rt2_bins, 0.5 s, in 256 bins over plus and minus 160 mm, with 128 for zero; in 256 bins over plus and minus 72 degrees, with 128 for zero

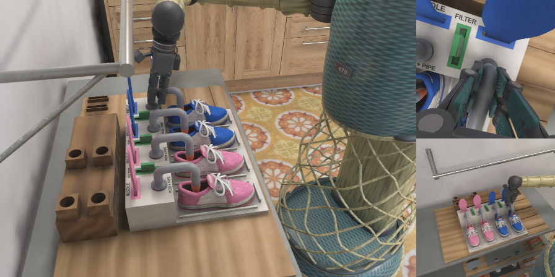R 661 -251 133, 21 -6 -98, -32 -95 -1, 19. Base. Camera 971 645 721, -37 -69 -63, -88 47 0

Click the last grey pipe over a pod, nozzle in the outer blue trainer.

0 128 128 147 128 128 128 233 128 128 128
